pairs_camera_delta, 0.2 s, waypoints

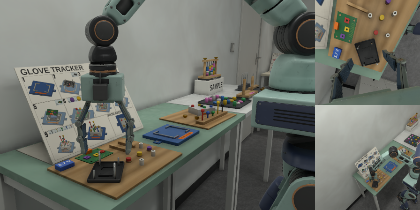R -129 104 667, 0 98 22, 100 0 2, 98. Base. Camera 1147, 1 -98 -22

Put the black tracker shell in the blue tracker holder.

position x=+0 y=+40 z=+4 rotation rx=+0.0 ry=-0.2 rz=+0.2 | base forward=+0 left=+1 turn_left=+0.0
